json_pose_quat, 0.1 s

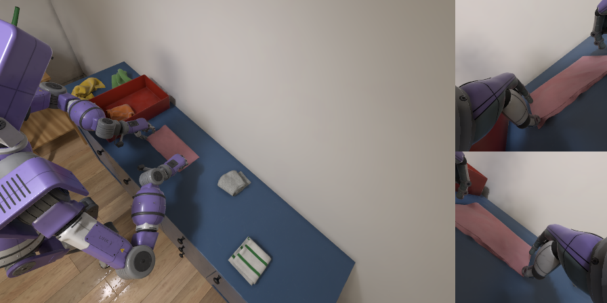R 509 -214 39, 36 4 -93, 93 10 36, 17, tips 15 24 125, 15 69 125, 7 44 74, -10 40 66. L 515 22 41, 36 -7 -93, -92 15 -36, 18, tips 15 -24 125, 15 -70 125, 7 -43 74, -10 -40 66. Base. Camera 180 -614 1000, 49 26 -83, 67 -73 16
{"right": {"position": [0.509, -0.214, 0.039], "rotation": [0.122, 0.657, 0.732, 0.135], "gripper": 0.017, "thumb": [0.015, 0.024, 0.125], "index": [0.015, 0.069, 0.125], "middle": [0.007, 0.044, 0.074], "ring": [-0.010, 0.040, 0.066]}, "left": {"position": [0.515, 0.022, 0.041], "rotation": [0.117, -0.636, 0.749, -0.143], "gripper": 0.018, "thumb": [0.015, -0.024, 0.125], "index": [0.015, -0.070, 0.125], "middle": [0.007, -0.043, 0.074], "ring": [-0.010, -0.040, 0.066]}, "base": [0.000, 0.000, 0.000]}

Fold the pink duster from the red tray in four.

{"right": {"position": [0.503, -0.215, 0.044], "rotation": [0.115, 0.658, 0.733, 0.130], "middle": [0.007, 0.044, 0.075]}, "left": {"position": [0.509, 0.023, 0.047], "rotation": [0.111, -0.637, 0.751, -0.136], "gripper": 0.017, "middle": [0.007, -0.044, 0.073]}}
